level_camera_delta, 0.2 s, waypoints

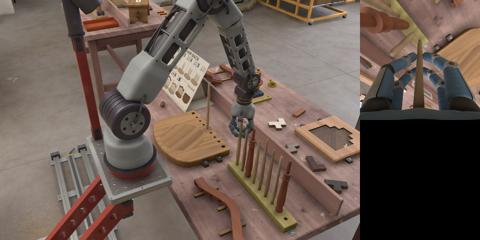R 235 814 1075, 1 100 3, -96 0 27, 10, tips 19 -13 146, 18 13 147, -18 6 147, -18 -7 147. Base. Camera 1012, -1 57 82, 100 2 0

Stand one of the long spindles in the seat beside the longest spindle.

R500498500500500500490t500515493i500477489m500479488r500520488 B500500500
